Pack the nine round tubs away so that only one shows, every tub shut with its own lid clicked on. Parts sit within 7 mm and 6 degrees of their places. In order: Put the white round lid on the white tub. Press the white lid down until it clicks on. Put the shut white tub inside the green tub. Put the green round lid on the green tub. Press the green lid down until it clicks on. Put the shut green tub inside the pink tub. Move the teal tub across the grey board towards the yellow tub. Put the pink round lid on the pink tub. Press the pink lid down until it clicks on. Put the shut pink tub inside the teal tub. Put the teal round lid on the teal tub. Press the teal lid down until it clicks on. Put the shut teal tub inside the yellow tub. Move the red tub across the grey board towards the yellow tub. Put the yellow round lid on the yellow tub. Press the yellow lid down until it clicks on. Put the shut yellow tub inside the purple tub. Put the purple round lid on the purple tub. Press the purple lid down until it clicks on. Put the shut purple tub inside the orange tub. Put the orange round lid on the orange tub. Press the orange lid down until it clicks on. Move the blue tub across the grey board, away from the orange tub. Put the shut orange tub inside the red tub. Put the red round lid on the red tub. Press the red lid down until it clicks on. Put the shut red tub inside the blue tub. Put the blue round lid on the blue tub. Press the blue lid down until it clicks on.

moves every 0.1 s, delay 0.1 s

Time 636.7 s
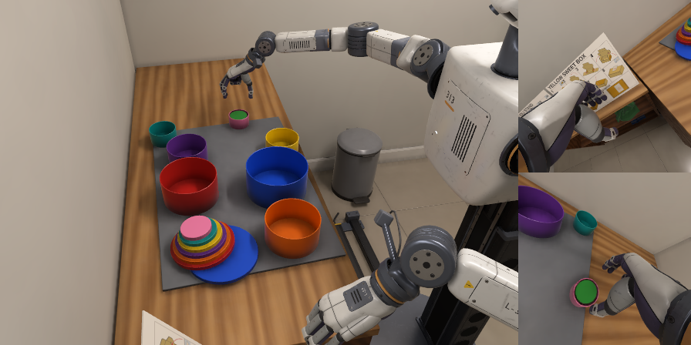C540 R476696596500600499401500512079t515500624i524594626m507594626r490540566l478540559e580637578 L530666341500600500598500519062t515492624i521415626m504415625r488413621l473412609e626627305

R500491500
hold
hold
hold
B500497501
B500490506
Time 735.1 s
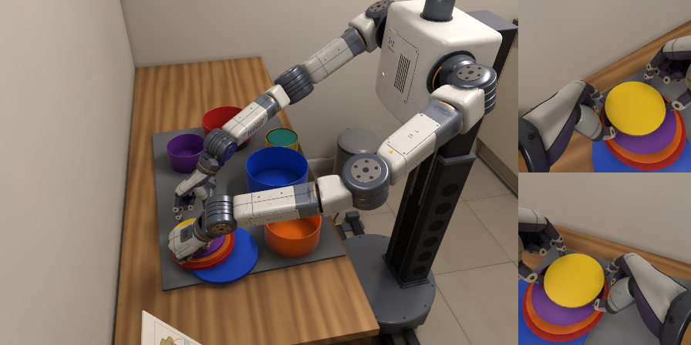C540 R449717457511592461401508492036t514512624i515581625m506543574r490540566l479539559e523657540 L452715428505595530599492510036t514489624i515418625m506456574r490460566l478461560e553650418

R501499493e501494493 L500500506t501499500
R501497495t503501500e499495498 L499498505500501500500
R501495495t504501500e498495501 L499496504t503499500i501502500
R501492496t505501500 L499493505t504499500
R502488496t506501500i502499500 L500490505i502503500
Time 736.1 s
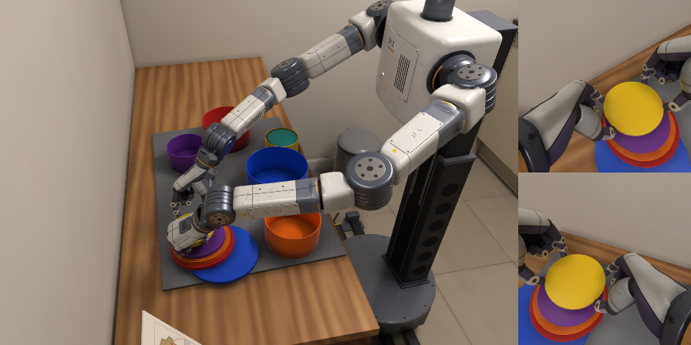C540 R449711457511592462401508492037t513511624i515582625m506543575r490540566l479539559e519652542 L452709428505596529599492510037t514488625i515417626m506456574r490460566l478461560e555647415

Lt502496500i501506500m500500498r500499498l501500498
Rt508503501 Lm500500497r500500497l501500497
Lt502497500i501505500m500500497r500500497
R503496498t503504500i500496500m500500499r500500499 L501498508501500500500t503497500m500500497r500500497l500500498
R506492503500498500500t502505500m500500497r500500497l500500498e493497515 L505494513501499500500
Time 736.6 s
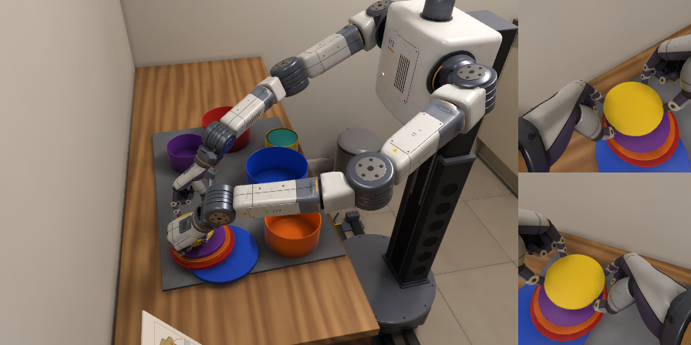C540 R449710457511592462401509492036t514511625i515581626m506543575r490540566l479539559e519652542 L452709428505596529599492510036t512488624i513418625m506456570r490460562l479461557e555646415

R510488511500497500500t501504500e487496530 L510490521501498500500
R514485519500496500500m500500497r500500497l500500497e485497541 L515486529501497500500m500500499r500499499l500499499
R518485527500495499500m500500497r500501498l500501498e488500550 L520485537501496499500t503498500i502504500
R522483534500493499500r500501498e490500556 L525484544502495499500i502503500r500499500
R525483539500492499500t504503500e494504559 L529485549502494499500t503498500m500500501r500500501l501500501
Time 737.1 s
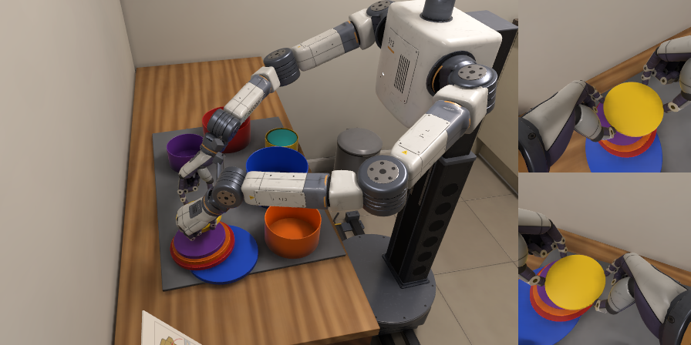C540 R455705468513592464401509487036t511511624i514581626m506544570r490541562l478540556e513652562 L459703440503595530598491517036t512488624i513418625m506456569r490459561l478460555e560643407

R526482542500491499500i502497500e498504559 L532484551502493499500
R527482543500491499500t504502500e501501557 L532484553502493499500
R527482543500491499500i502498500 L532484553502493499500t504496500i502504500
R527484543501491498500t504501500m500500501r500500501l501500501 L532485553502493499500
R527486543501491498500 L532487553502493499500l500500499e494498505
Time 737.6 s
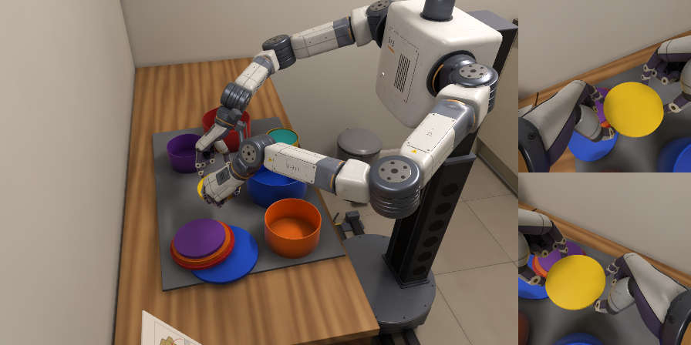C540 R466697489518593467404510475036t511511624i514582626m506544569r490541562l478540556e513651589 L474696463501595532595490529036t512488624i514418625m506456570r490459562l479460556e563640403

R528489544501491498500t504502500 L532490554502493499500t504497500i502503500e490500509
R528493544500491499500t504503500 L533494554502493499500t504498500e487502513
R528496544500491499500 L533497555502493499500t504499500i502502500r500500501l500500501
R528497544500491499500 L533498554502493499500m500500501
R528497544501491498500r500500499 L533499555502493499500
